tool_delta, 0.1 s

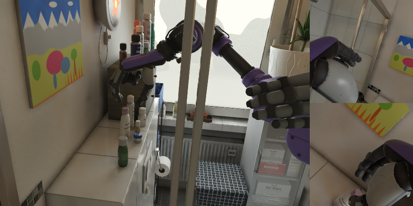R -92 391 1044, -19 98 5, -98 -19 4, 58, tips 26 40 218, 42 124 219, 11 124 219, -17 70 116, -37 68 104. L 305 231 647, -80 44 41, 59 39 71, 168, tips 26 18 216, 37 -182 218, 7 -183 219, -22 -184 213, -49 -181 180. Camera 597, 2 36 93, 100 -4 0

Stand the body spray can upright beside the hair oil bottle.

R469503496500488487499t500501500i500500500m500500500r500501500l500500500 L500500500500500500500
